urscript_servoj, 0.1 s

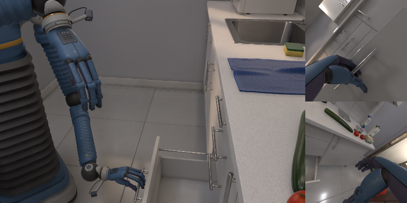R joints 104 14 -81 88 -121 89 -108, 808 129 995, 0 0 -100, 100 0 0, 116, tips 15 -27 139, 23 111 142, 6 111 142, -11 111 137. L joints 5 13 -19 84 -85 -63 105, 655 373 358, 56 56 -61, -43 -43 -79, 33, tips 15 -17 144, 23 -65 142, 6 -65 142, -11 -66 137. Torso joints 238. Camera 1364 -67 1293, -70 51 -50, 59 80 0
servoj([1.8135, 0.2363, -1.4214, 1.5395, -2.1036, 1.5613, -1.8775]) # right
rq_move(0) # right
set_thumb([0.015, -0.027, 0.139]) # right
set_index([0.023, 0.111, 0.142]) # right
set_middle([0.006, 0.111, 0.142]) # right
set_ring([-0.011, 0.111, 0.137]) # right
servoj([0.0800, 0.2243, -0.3293, 1.4704, -1.4830, -1.1026, 1.8263]) # left
rq_move(183) # left
set_thumb([0.015, -0.017, 0.144]) # left
set_index([0.023, -0.065, 0.142]) # left
set_middle([0.006, -0.065, 0.142]) # left
set_ring([-0.011, -0.066, 0.137]) # left
set_torso([0.238])

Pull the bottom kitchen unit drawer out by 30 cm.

servoj([0.0813, 0.2262, -0.3266, 1.4764, -1.4799, -1.1001, 1.8197]) # left
rq_move(186) # left
set_thumb([0.014, -0.017, 0.144]) # left
set_index([0.023, -0.063, 0.142]) # left
set_middle([0.007, -0.066, 0.142]) # left
